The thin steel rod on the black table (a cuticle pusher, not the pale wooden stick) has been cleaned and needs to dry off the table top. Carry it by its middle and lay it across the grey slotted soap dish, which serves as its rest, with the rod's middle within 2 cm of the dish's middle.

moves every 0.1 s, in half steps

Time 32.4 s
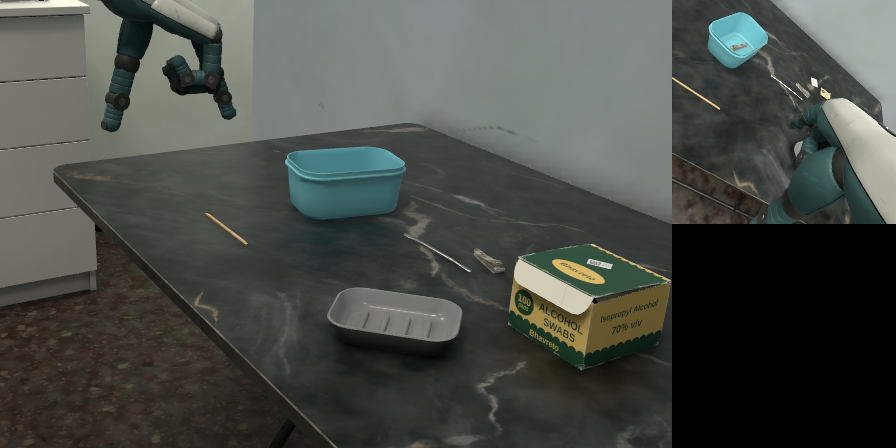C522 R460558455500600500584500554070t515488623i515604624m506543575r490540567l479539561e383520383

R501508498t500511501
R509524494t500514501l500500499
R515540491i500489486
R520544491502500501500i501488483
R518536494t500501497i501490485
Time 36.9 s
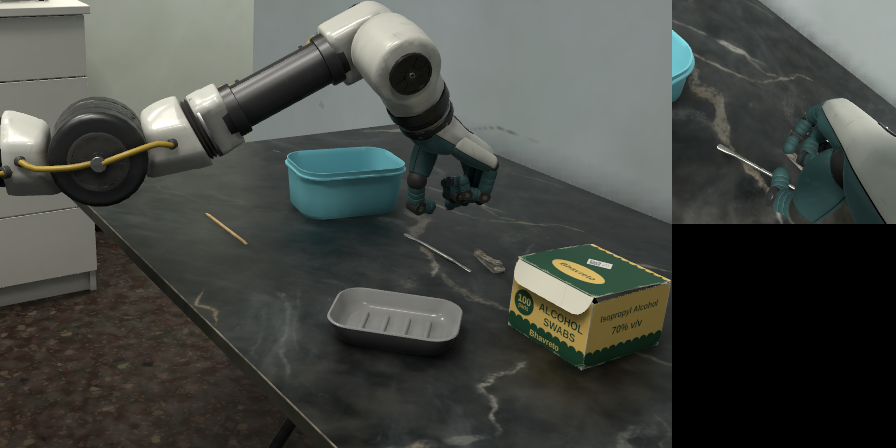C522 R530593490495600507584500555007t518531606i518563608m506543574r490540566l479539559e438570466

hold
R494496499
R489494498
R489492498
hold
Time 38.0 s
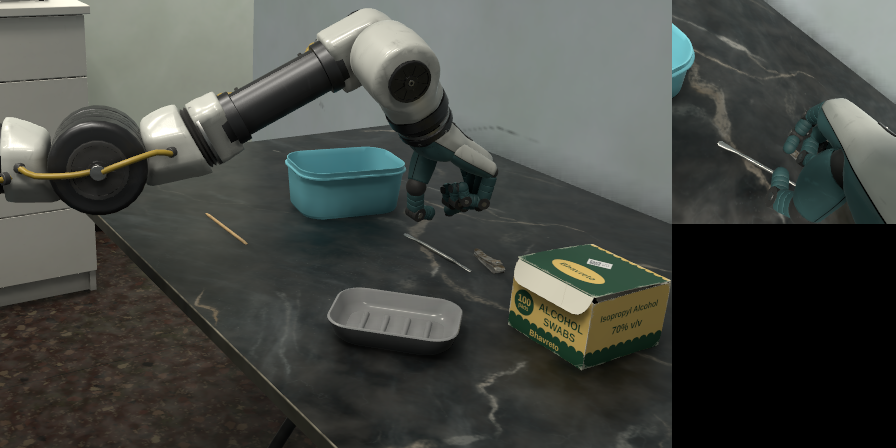C522 R530596490495600507584500554007t518531606i518563608m506543574r490540566l479539559e438572465

R501542503
R501538503
R497532501
R496526500
R494520499
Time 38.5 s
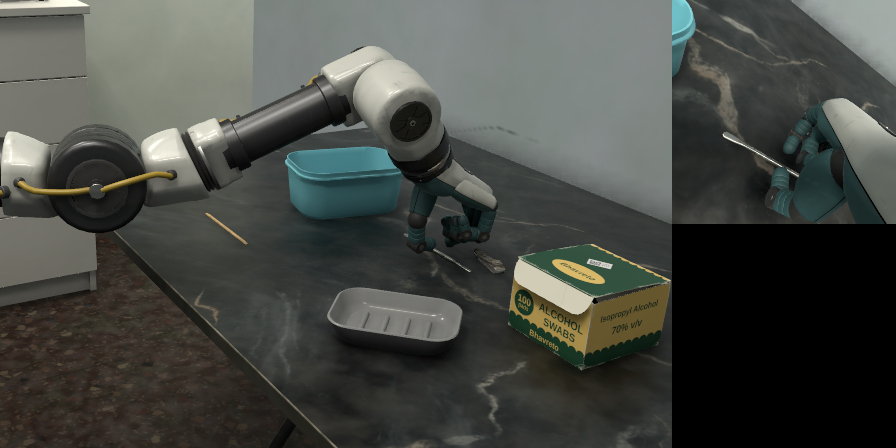C522 R531606490495600507584500554007t518531606i518563608m506543574r490540566l479539559e437577465

R496512500
R494508501
R494506501
Rt499500501
hold
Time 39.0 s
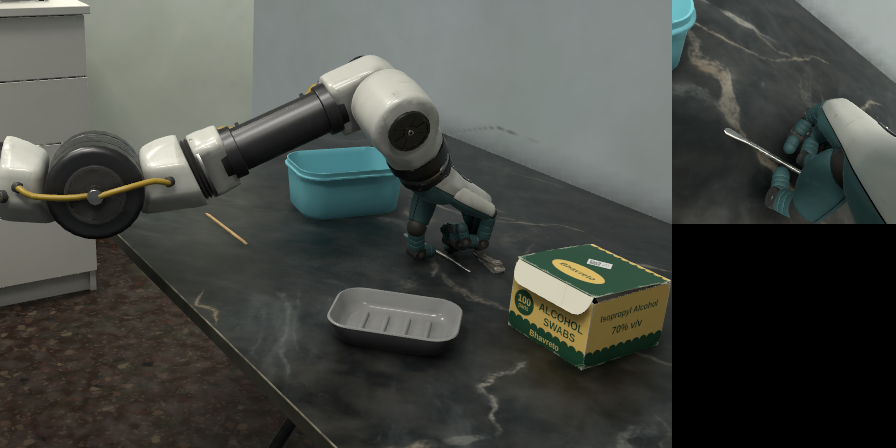C522 R531607490496600508584499554007t518531606i518563607m506543574r490540566l479539559e437579464

Ri499501501
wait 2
Rt500505501i501496501
hold
Ri501496500
Ri500495500
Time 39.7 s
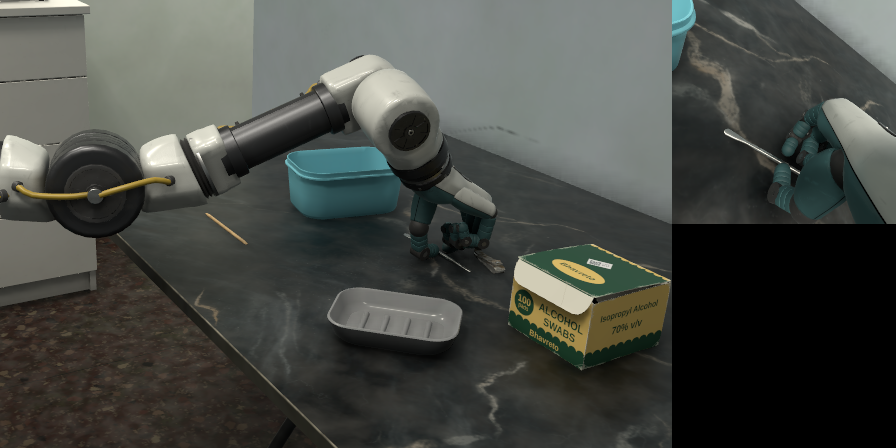C522 R532607490496600508584499554000t518536606i519559607m506543574r490540566l479539559e437578465

hold
Rt500496501i500496501
Ri500496501
Ri500496501
Rt500499500i500500501
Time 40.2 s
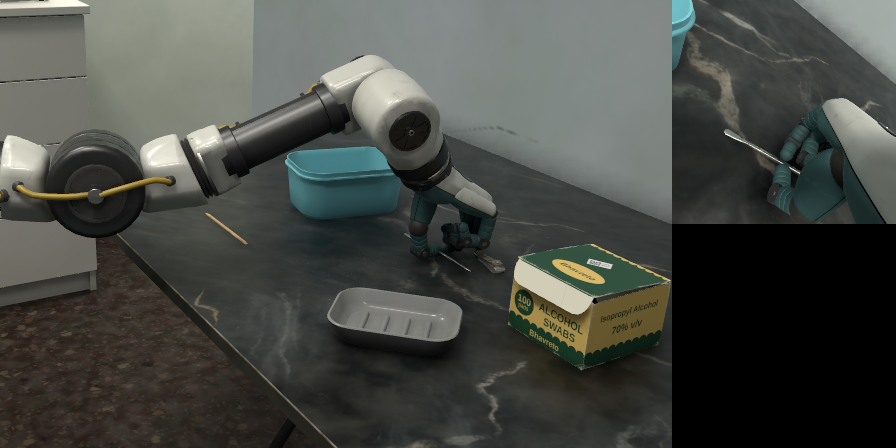C522 R532607490496600508584499554000t518534606i519553607m506543574r490540566l479539559e437578465

Rt500503499i500499499m500501499r500500499l500500499
Rt500504499i500498499m500500497r500500497l501500497
hold
R494500499m500500497r500500497
R494494499t500503499m500500497r500500497l501500498
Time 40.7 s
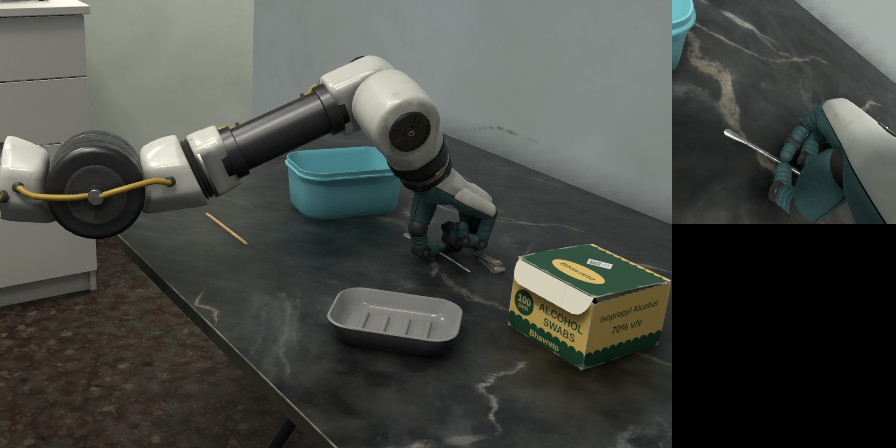C522 R532607490496600508584499554000t518536605i519552607m506543571r490540563l479539557e437578465

R494486499i500497499m500500497l500500498
R493478500m500500497r500500497l500500498
R493470500m500500497l500500498
R493464500t501504499m500500497r500501498l500501498
R494462499i501497498m500501498
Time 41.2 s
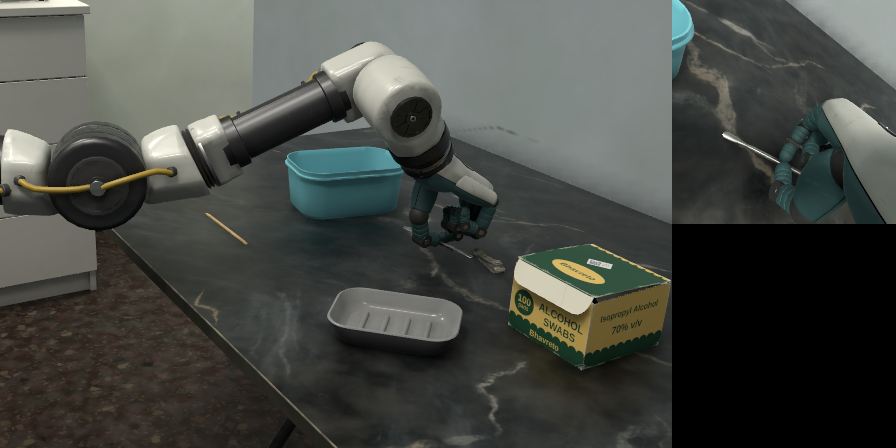C522 R531603490495600507584500554000t518537606i519552607m506543566r490540559l479540554e438576465

R493464500r500501499
R494472501
R494486501i500496498r500501499l500501499
hold
hold
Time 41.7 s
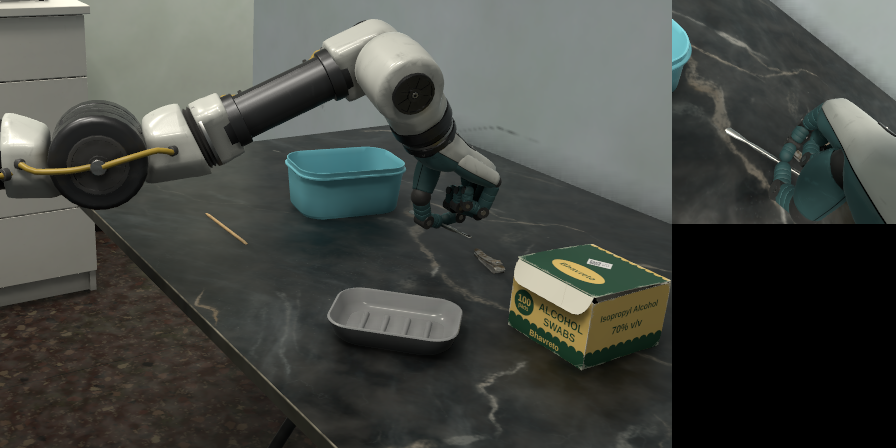C522 R532598490495600507584500554000t518537606i519552607m506544565r490541558l478541552e438571465

hold
hold
R493496500
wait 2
R490492496500502500500
R489486488500506500500
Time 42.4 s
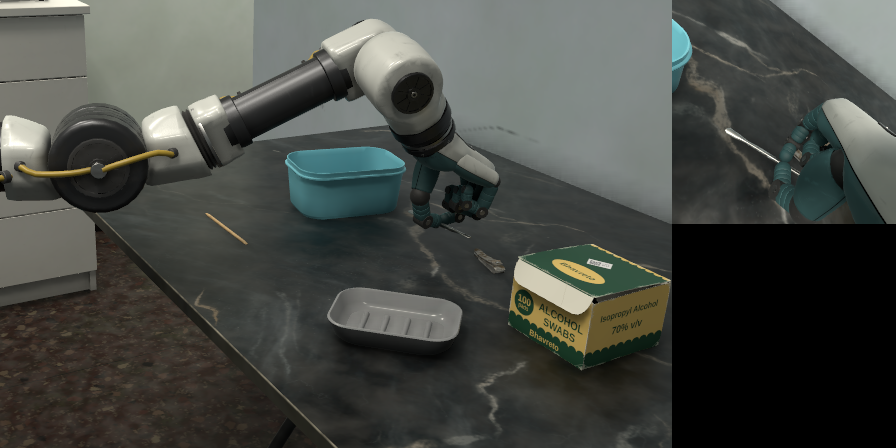C522 R531598490495600507584500554000t518537606i519552608m506544565r490541558l478541552e438572465

R485478472502516501500
R480474457502524501500
R473474438504532500500
R468476426504536500500
R466480418504538500500
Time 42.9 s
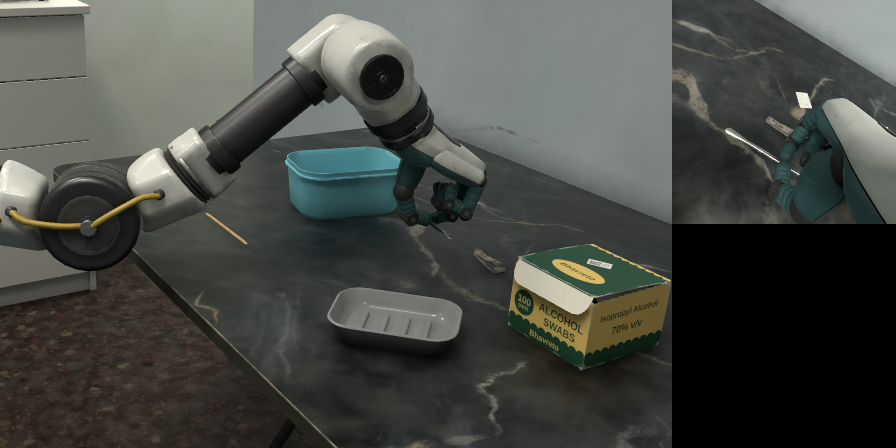C522 R526593477497599511594499533000t518537606i519552608m506544565r490541558l478541552e437585459

R466484415503538502500
R466488415503540502500
R468492416503540502500
R466496418504540500500
R468498419503538502500
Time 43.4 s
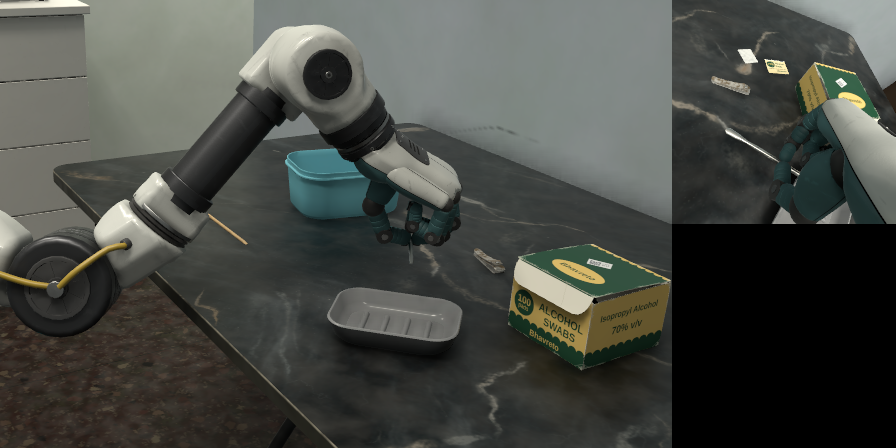C522 R519591457501599515600499500000t518537606i519552608m506544565r490541558l478541552e435596444

R467502421503536502500
R471504425503534502500
R474508436502530501500
R479508451502524501500
R484508469502516501500
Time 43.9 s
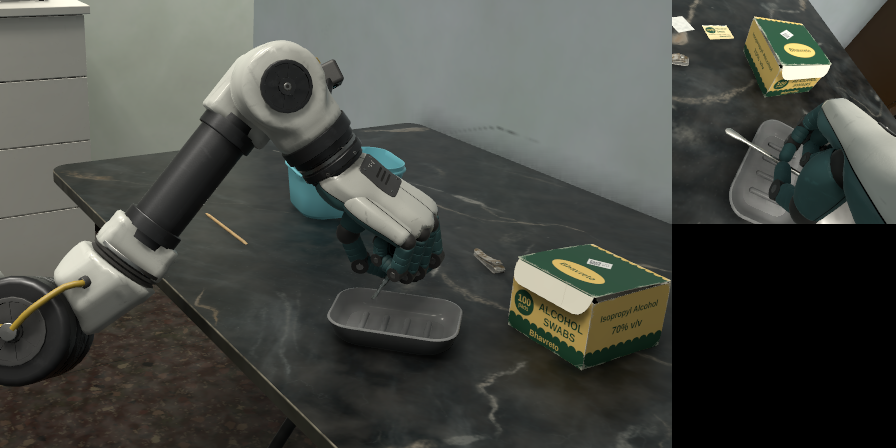C522 R513594441504599517597500475000t518537606i519552608m506544565r490541558l478541552e431601428

R491506480500510500500
R495502492500506500500
R497498498
hold
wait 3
R500496500
